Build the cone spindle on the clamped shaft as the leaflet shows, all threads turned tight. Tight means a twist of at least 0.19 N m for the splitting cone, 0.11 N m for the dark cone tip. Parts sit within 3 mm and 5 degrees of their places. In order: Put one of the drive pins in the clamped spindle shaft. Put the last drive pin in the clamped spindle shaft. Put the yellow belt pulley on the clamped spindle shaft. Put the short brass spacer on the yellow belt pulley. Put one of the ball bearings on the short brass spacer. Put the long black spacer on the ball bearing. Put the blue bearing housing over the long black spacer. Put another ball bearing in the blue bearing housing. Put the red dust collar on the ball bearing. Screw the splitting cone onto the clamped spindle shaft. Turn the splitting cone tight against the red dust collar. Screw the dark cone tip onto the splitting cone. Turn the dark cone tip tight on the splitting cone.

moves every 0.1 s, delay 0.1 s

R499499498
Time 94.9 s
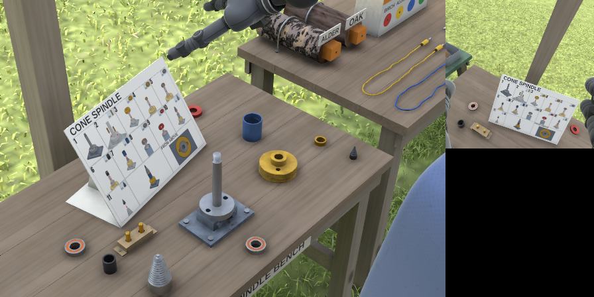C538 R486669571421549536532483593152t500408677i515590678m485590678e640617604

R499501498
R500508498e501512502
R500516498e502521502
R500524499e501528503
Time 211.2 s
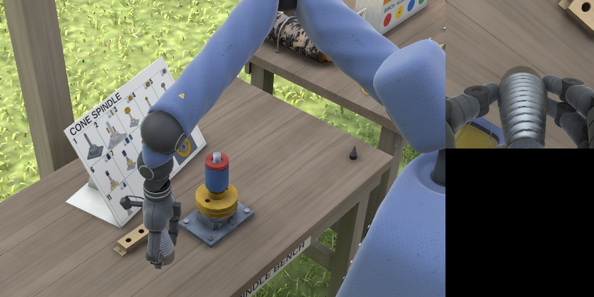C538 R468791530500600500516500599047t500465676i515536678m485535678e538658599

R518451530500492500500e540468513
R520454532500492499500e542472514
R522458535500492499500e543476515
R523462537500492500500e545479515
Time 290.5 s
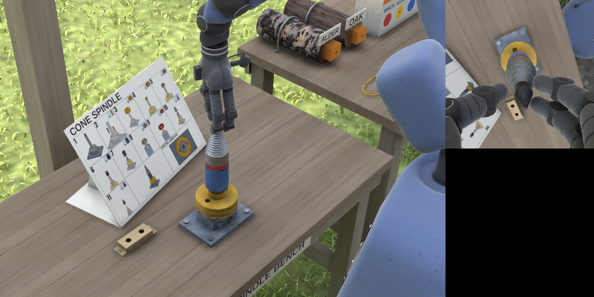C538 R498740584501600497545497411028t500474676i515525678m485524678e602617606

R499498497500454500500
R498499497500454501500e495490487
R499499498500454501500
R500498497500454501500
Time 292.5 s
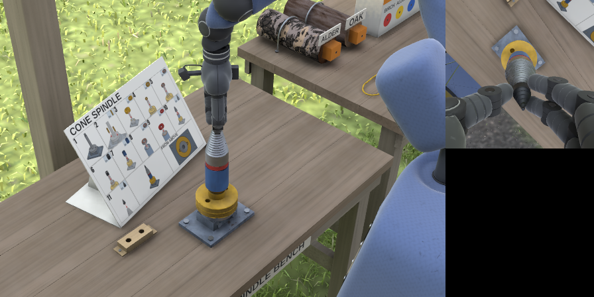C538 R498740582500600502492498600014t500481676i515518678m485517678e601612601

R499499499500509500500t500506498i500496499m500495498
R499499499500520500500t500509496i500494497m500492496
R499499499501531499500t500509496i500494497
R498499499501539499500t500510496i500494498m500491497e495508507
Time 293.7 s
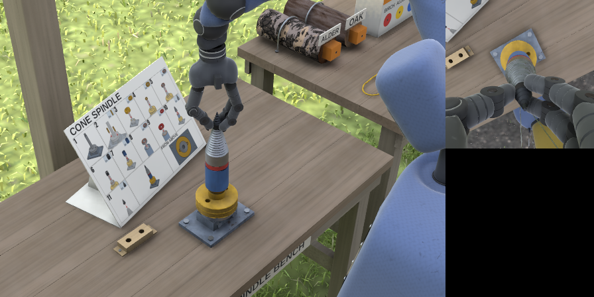C538 R497740583502600500598498518008t500484675i515515677m485515678e598621610

R500498501500545500500e501512511
R500498501500545500500
R500498501501545500500
R501498501501544500500e502511509
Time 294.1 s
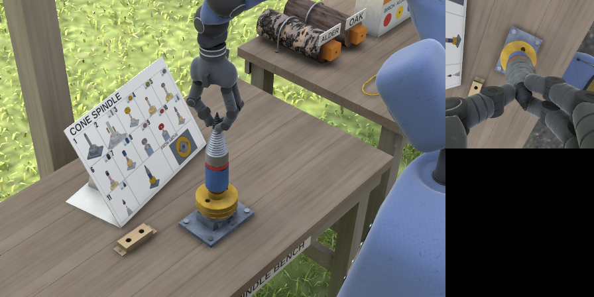C538 R497740584502600498585497447008t500484675i515515677m485515678e599627615

R501498500501545500500
R501498500501545500500
R501498500500545500500e504503504
R501498500500544499500e505493496
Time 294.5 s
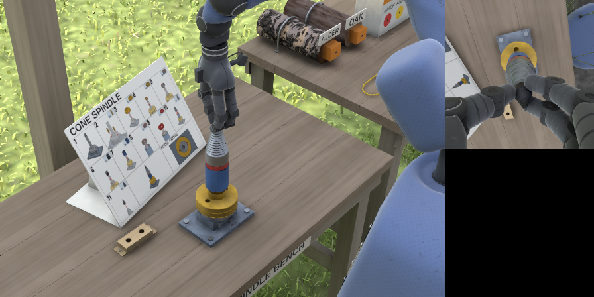C538 R498740584501600497536497407008t500485675i515515677m485515678e601630618

R502498499501544499500
R502498499501544500500e504506505
R502498499501545500500
R501498499501545500500e502509507
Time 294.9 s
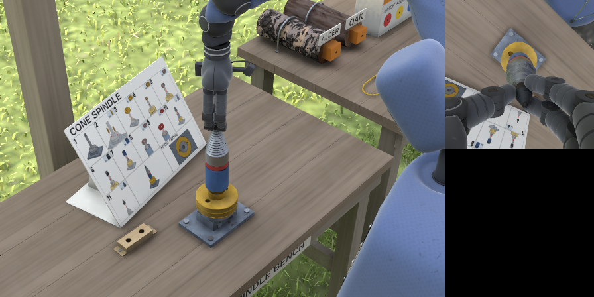C538 R499740584499600498480497402008t500485675i515515677m485515678e602630618

R501498498501543500500e503497499
R501498498501540500500e504492495
R501498498501535500500
R501499499500529500500e501503502
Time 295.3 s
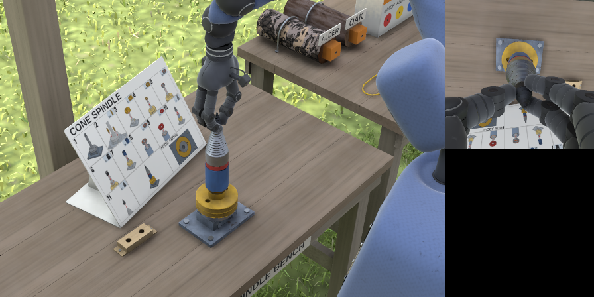C538 R499740584498600499424498435007t500485675i515515677m485515678e603630618

R500499499500525500500
R500499498500524500500
R500499498500524500500
R500499498500524500500
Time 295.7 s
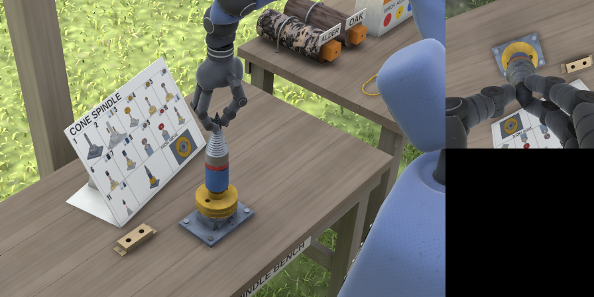C538 R499740583498600499408497462008t500485675i515515677m485515678e603631619

R500499498501524499500e499500500
R500498498501524499500e500489491
R499498498501524500500e501488491
R499499498500524500500
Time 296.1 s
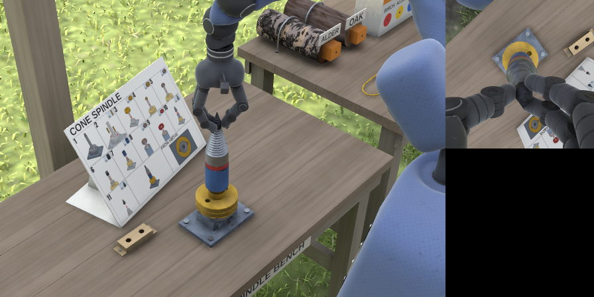C538 R500740583498600500400498495008t500485675i515515677m485515678e603630619

R500498499500520500500
R500498499500513500500
R500499499500499500500
R500499499
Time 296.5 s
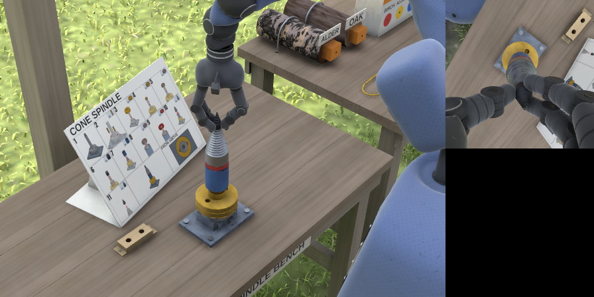C538 R499740583498600500402498518007t500485675i515514677m485515678e603630618

Rt500517492m500482492
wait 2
R500498499t500515493i500489495m500484493
R500497499t500507497i500495498m500493497
Rt500499500i500501500m500501500
R500496499t500499500i500502500m500502500
Rt500498500i500503500m500503500
Rt500497500i500504500m500503500
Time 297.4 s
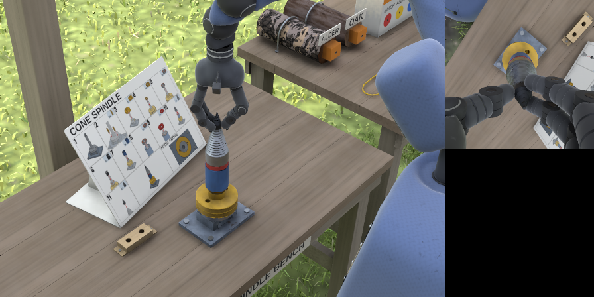C538 R499740583498600500401498514011t500482675i515516677m485517678e603630618

Rt500493500i500507500m500507500
Rt500493501i500508501
Ri500505501
R500497498t500495501i500505501m500505500
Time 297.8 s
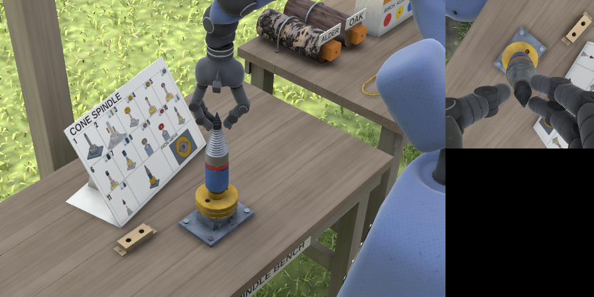C538 R499739583498600500401498514024t500476676i515523677m485523678e603629618

R500489498500496500500t500487500i500512500m500512500
R501479498500491500500t500487500i500513500m500513500
R502468497500487500500e510484489
R504464496500484500500e512481486
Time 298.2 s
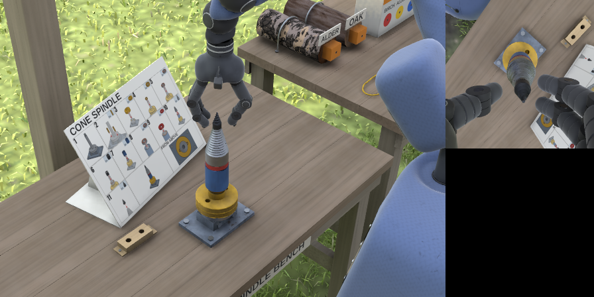C538 R500734583498600500400498505050t500463676i515535678m485535678e606625616

R510468492500483500500e515483488
R516474489500483500500e520478485
R520478488500482500500e524475481
R522479486500482500500e524480484
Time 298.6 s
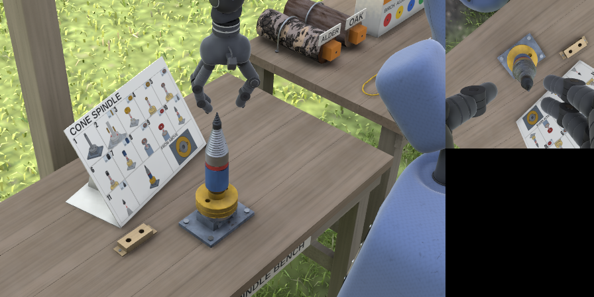C538 R503723580498600499401498484054t500461676i515538678m485538678e611619611

R521481486500484500500
R519483488500486500500
R514487491500489499500
R509492493500493499500
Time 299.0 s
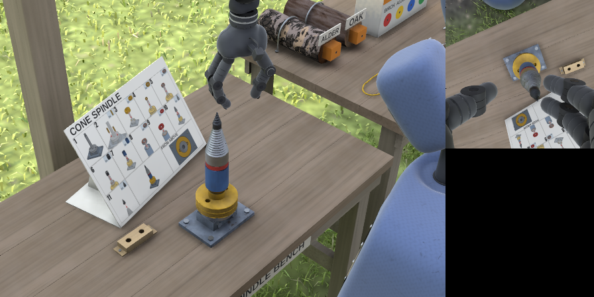C538 R512715576497600499408497461054t500461676i515538678m485538678e621612606

R503496495500497499500
R501498498
hold
R500499499500500500500
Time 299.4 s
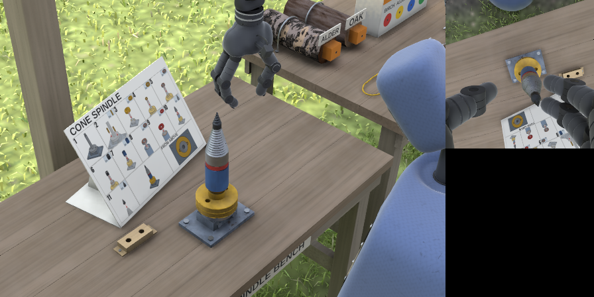C538 R515713574498600499411498455054t500461676i515538678m485538678e623611605

hold
hold
hold
hold
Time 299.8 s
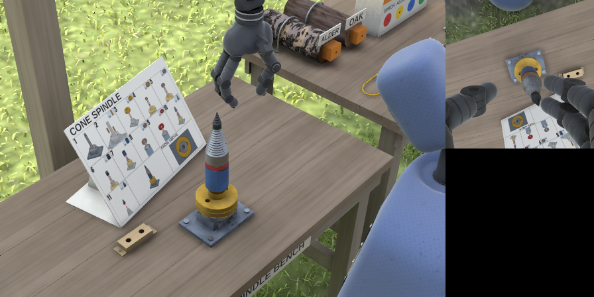C538 R515713574498600499411498455054t500461676i515538678m485538678e623611605

hold
hold
hold
hold
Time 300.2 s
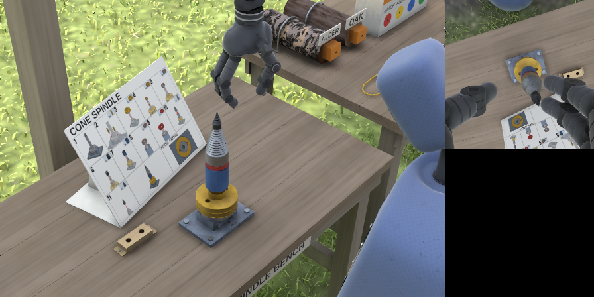C538 R515713574498600499411498455054t500461676i515538678m485538678e623611605

done
